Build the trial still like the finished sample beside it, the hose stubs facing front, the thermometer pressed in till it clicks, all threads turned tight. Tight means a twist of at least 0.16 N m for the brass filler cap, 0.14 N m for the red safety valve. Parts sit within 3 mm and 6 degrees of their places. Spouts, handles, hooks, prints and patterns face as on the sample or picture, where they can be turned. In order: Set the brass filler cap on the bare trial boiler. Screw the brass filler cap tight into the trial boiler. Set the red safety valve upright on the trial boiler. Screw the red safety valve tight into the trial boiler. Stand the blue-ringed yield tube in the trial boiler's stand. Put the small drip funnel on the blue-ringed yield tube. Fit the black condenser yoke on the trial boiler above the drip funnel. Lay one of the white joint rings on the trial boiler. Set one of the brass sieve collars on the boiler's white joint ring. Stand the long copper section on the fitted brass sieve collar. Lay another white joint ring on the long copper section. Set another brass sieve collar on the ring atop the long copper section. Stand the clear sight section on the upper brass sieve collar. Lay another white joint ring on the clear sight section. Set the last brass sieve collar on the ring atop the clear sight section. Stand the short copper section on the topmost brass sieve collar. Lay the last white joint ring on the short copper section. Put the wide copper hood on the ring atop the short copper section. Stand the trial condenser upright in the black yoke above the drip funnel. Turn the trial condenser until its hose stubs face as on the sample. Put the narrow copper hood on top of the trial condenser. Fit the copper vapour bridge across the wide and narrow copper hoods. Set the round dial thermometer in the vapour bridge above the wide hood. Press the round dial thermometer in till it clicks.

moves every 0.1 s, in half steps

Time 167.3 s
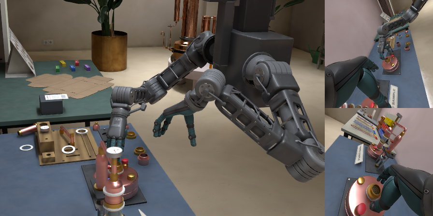C520 R467675597500600500481500402064t515508624i524586625m506586625r490540566e496648703 L517630537499600500582500442096t515512623i521394624m504394625r487393622e609631510

R535474593
R536488603
R532498607
R524508609
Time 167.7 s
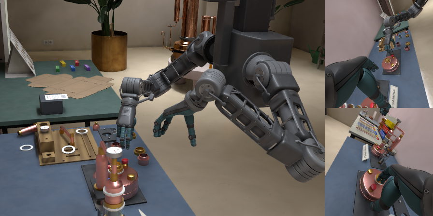C520 R474673618499600500481500402064t515508624i524586625m506586625r490540566e501646723 L517630538499600500582500442096t515512623i521394624m504394625r487393622e609632510

R514518610
R504528606
R492536602
R480542599
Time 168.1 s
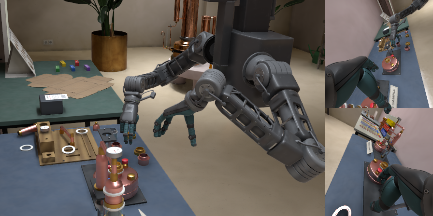C520 R474679640500600500482500402064t515508624i524586625m506586625r490540566e510639745 L517630538499600500582500442096t515512623i521394624m504394625r487393622e609632510

R467546595
R457550592
R449550588
R445546580
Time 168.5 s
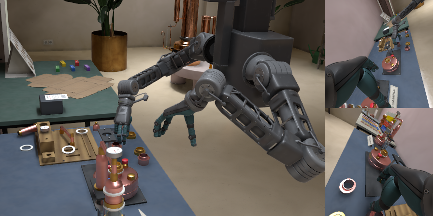C520 R466688659500600500482500402064t515508624i524586625m506586625r490540566e515629756 L517630538499600500582500442096t515512623i521394624m504394625r487393622e609631510

R447542570
R454532556
R467522537
R481510521
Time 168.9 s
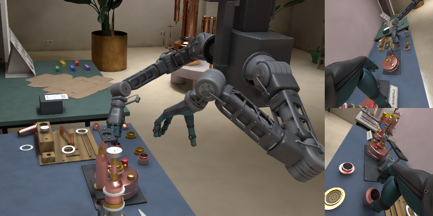C520 R457694669500600500482500402064t515508624i524586625m506586625r490540566e516627759 L517630538499600500582500442096t515512623i521394624m504394625r487393622e609631510

hold
hold
hold
R500512498
R500526498
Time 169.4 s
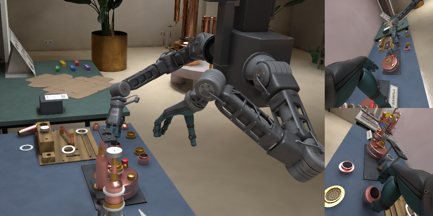C520 R457695670500600500482500402064t515508624i524586625m506586625r490540566e516627758 L517630538499600500582500442096t515512623i521394624m504394625r487393622e609631510

R500540498
R500546500t500502500i500499500
R500544500t500507500i500497500m500498500
R500534500t500502500i500498500
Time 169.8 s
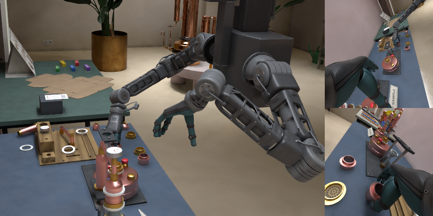C520 R456704669500600500482500402061t515510624i524585625m506586625r490540566e517631756 L517630538499600500582500442096t515512623i521394624m504394625r487393622e609631510

R500518500t500507500i500496500m500497500
Rt500498500i500500501m500499500
hold
R500500500t500504500i500495500m500495500
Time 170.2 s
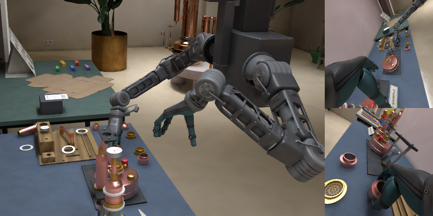C520 R456706669500600500482500402057t515511624i524583626m506584625r490540566e517632755 L517630538499600500582500442096t515512623i521394624m504394625r487393622e609631510

Rt500505500i500496499
Ri500496499m500495500
Rt500504500i500495500m500495500
Rm500495500
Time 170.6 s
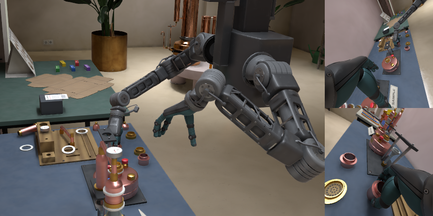C520 R456706669500600500482500402046t515517624i524578625m506577625r490540566e517632755 L517630538499600500582500442096t515512623i521394624m504394625r487393622e609631510

Rt500504500i500496500m500495500
Rt500498500i500495500m500499500
Rt500501500i500499500
Rt500508499i499497500m500497499r500500499
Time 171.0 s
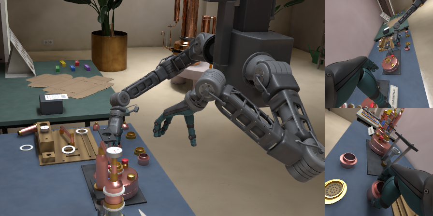C520 R456706669500600500482500402043t515516624i524574625m506575625r490540566e517632755 L517630538499600500582500442096t515512623i521394624m504394625r487393622e609631510

Rt501516497i499495499m500494498r500500497
Rt501519497i499493499m500492498
Rt501516497i499492498r500500497
Rt501517497i499491498m500490498r500500497
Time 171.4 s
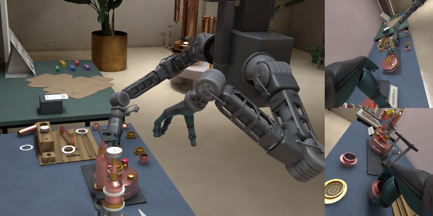C520 R456706669500600500482500402040t515519624i524573625m506574625r490540562e517632755 L517630538499600500582500442096t515512623i521394624m504394625r487393622e609631510

hold
Rr500500497
hold
Rr500501497
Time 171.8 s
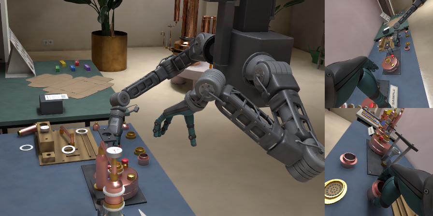C520 R457706669500600500482500402040t515519624i524573625m506574625r490541559e517632755 L517630538499600500582500442096t515512623i521394624m504394625r487393622e609631510

R500492500
R500484500
R498472500r500501499
R498466500
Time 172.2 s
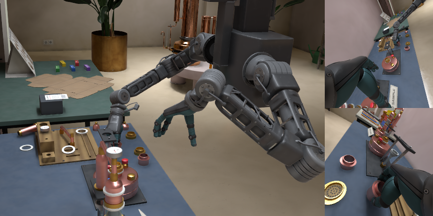C520 R456702669500600500482500402040t515519624i524573625m506574625r490542557e517631756 L517630538499600500582500442096t515512623i521394624m504394625r487393622e609631510

R498468500
R500476500
R500486500500502500500
R500494498
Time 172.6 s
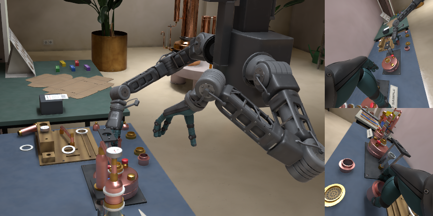C520 R457698669500600501481500402040t515519624i524573625m506574625r490542556e517629758 L517630538499600500582500442096t515512623i521394624m504394625r487393622e609631510

hold
hold
R502490492
R507478480
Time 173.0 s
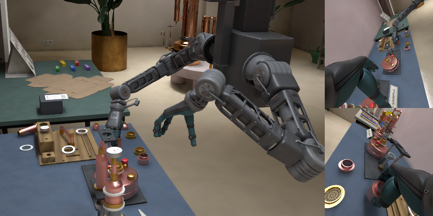C520 R457697668500600500481500402040t515519624i524573625m506574625r490542556e517629757 L517630538499600500582500442096t515512623i521394624m504394625r487393622e609631510

R521460463
R538446451
R558440444
R572440439
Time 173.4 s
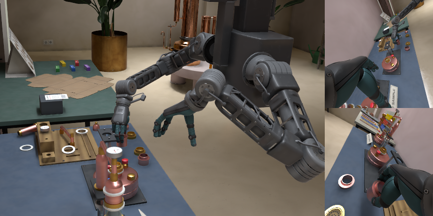C520 R466687658500600501481501402040t515519624i524573625m506574625r490542556e516628757 L517630538499600500582500442096t515512623i521394624m504394625r487393622e609631510

R574442431500500502500
R565444422
R549448410
R532452401498498500500
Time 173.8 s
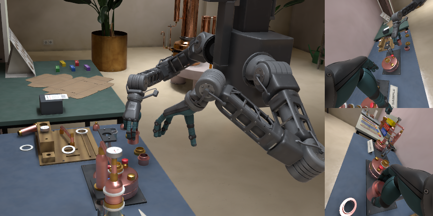C520 R478676642499600501481500402040t515519624i524573625m506574625r490542556e513634751 L517630538500600500582500442096t515512623i521394624m504394625r487393622e609631510

R514458393
R500464390
R484472389
R472478391498500502500
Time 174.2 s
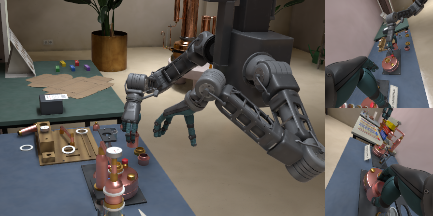C520 R477670619499600500481500402040t515519624i524573625m506574625r490542556e503645730 L517630538500600499582500442096t515512623i521394624m504394625r487393622e609631510

R462484393
R456490396
R454500402
R457506414
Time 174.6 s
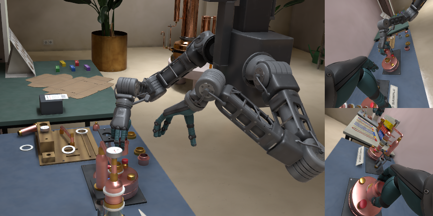C520 R468669598498600500481499402040t515519624i524573625m506574625r490542556e496646707 L517630538500600499582500442096t515512623i521394624m504394625r487393622e609631510

R468510439
R481508463
R491504484498500502500
hold
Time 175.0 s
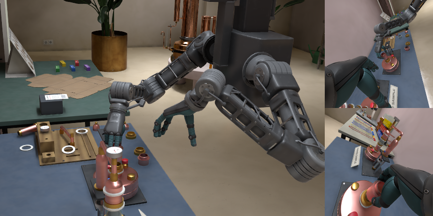C520 R465670591498600499481499402040t515519624i524573625m506574625r490542556e494645698 L517630538499600500582500442096t515512623i521394624m504394625r487393622e609631510

hold
hold
R500510500500500502500
R500520500
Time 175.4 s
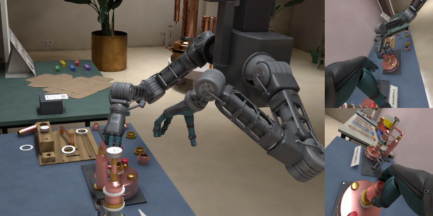C520 R465671591497600499482499402040t515519624i524573625m506574625r490542556e494646698 L517630538499600500582500442096t515512623i521394624m504394625r487393622e609631510

R500526502
R500522502
R500520500
R500518500
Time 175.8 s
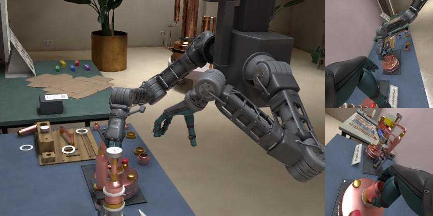C520 R465676591496600499482499402040t515519624i524573625m506574625r490542556e496647699 L517630538499600500582500442096t515512623i521394624m504394625r487393622e609631510

R500516500
R500516500
hold
hold
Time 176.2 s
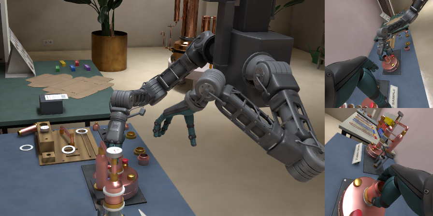C520 R465678591496600499482498402040t515519624i524573625m506574625r490542556e496648699 L517630538499600500582500442096t515512623i521394624m504394625r487393622e609631510

R500502500502500500500
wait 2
R500504502t501513498i500494499m499493498r500501500
Rt500504500i500498500m500497500r500501500
Rt500499500i500501500m500501500r500499500
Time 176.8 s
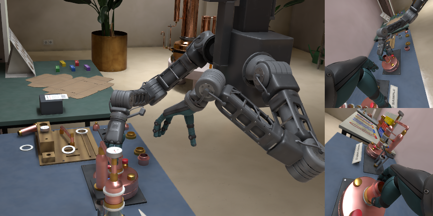C520 R464679591496600500482499402041t515518624i524574625m506574626r490543556e496648699 L517630538499600500582500442096t515512623i521394624m504394625r487393622e609631510

Rt500497500i500503500m500503500r500499500
Rt500495500i500505500m500505500
R500500500t500490500i500512500m500512500r500499504
Rt500492500i500509500m500509500r500499505
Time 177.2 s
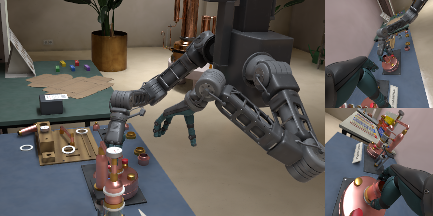C520 R465679591496600500482499402058t515511624i524583625m506583626r490541558e496648699 L517630538499600500582500442096t515512623i521394624m504394625r487393622e609631510

Rm500505500r500500506
Rt500499500r500499506
hold
R500498500
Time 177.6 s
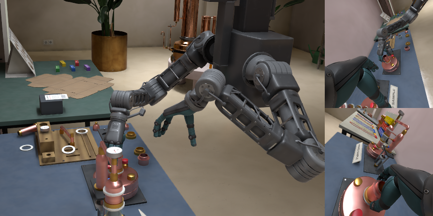C520 R465679591496600500482499402063t515508624i524585625m506586626r490540565e496648699 L517630538499600500582500442096t515512623i521394624m504394625r487393622e609631510

R500488500
R500474500
R498456500
R498446498
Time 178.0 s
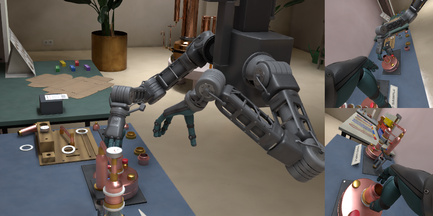C520 R464673591496600500481499402063t515508624i524585625m506586626r490540565e495647699 L517630538499600500582500442096t515512623i521394624m504394625r487393622e609631510

R500450498
R502464498
R500482500
hold
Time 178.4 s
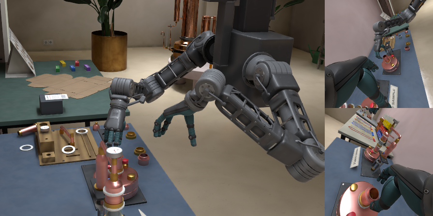C520 R464666591496600500482499402063t515508624i524585625m506586626r490540565e493644697 L517630538499600500582500442096t515512623i521394624m504394625r487393622e609631510

hold
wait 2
Rt500498500i499503500m500495498
Rt500492501i496510501m499481489
Rt500485500i494516500m499462470
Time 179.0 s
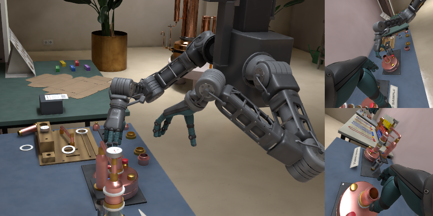C520 R464666591496600500482499402065t515503625i522593626m505571618r490540565e493644697 L517630538499600500582500442096t515512623i521394624m504394625r487393622e609631510

Rt500483498i493515498m500466456
Rt500488498i495509498m501481463
hold
Rm500499493
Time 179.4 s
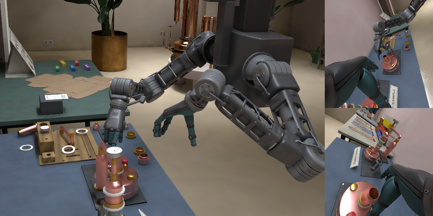C520 R464666591496600500482499402072t515488623i516605624m506544576r490540565e493644697 L517630538499600500582500442096t515512623i521394624m504394625r487393622e609631510

hold
Rm500500499
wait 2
R494494508502502502500t500505501i500496501
R487486518t500516501i499483499
R469478537502506500500t500515500i499483497
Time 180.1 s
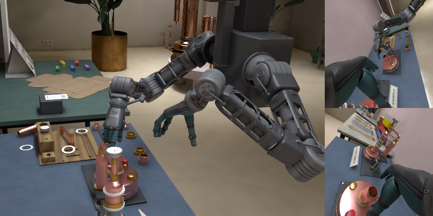C520 R463665593496600501481500402062t515495624i515598625m506544574r490540565e492644698 L517630538499600500582500442096t515512623i521394624m504394625r487393622e609631510

R452476554504508500500t500512496i500486491
R436476566506510500500t500507493
R429480573506510500500i500497494
R425490577506510500500t500502495
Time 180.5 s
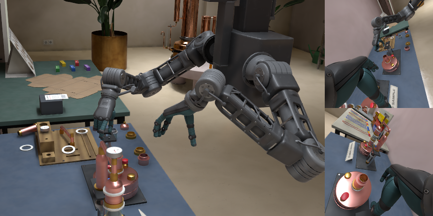C520 R451660605496600504474503403040t515508618i515583616m506544574r490540565e490640706 L517630538499600500582500442096t515512623i521394624m504394625r487393622e609631510

R425500579508510502500t500503499i500498500
R425512579508510502500t498502497i500500499
R425520577506510500500t500501497i500501500
R429532579506510500500
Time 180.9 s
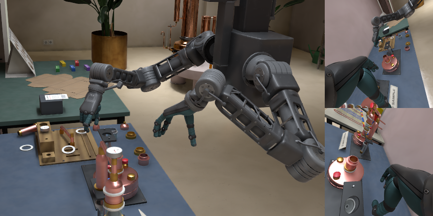C520 R436662622496600509468507406038t514511615i515583614m506544574r490540565e489637714 L517630538499600500582500442096t515512623i521394624m504394625r487393622e609631510

R433538578506510502500
R437546576506510502500
R439552574506510502500
R445560570506510500500
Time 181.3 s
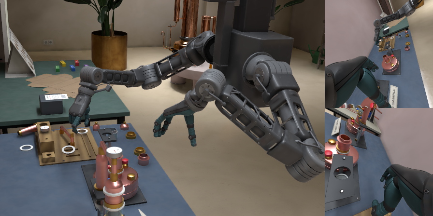C520 R423671638496599513461511409038t515511614i515583615m506544574r490540565e490636719 L517630538499600500582500442096t515512623i521394624m504394625r487393622e609631510

R449566570506508500500
R454572568504508502500
R456576566504508502500
R458580566504508502500
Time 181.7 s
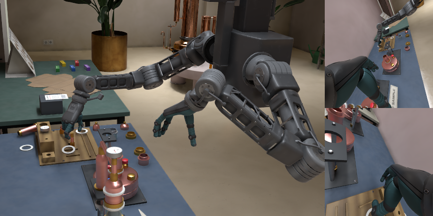C520 R413685652497599517456514412038t515511614i515583615m506544574r490540565e492637722 L517630538499600500582500442096t515512623i521394624m504394625r487393622e609631510

R460578563504508502500
R464570559504506502500
R468560553504504502500
R475542541502504500500
